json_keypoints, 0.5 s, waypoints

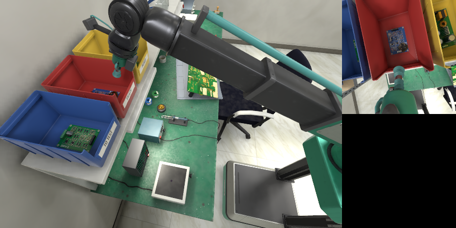R 930 11 609, 44 1 -90, 1 -100 -1, 40. Camera 693 328 927, 13 -55 -83, -98 -20 -1
{"arm": {"points": [877.4, 10.1, 716.7, 929.5, 41.2, 608.9, 929.8, -18.8, 608.4]}}

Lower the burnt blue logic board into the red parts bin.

{"arm": {"points": [757.6, 9.5, 702.5, 844.8, 40.5, 620.4, 845.3, -19.5, 620.2]}}
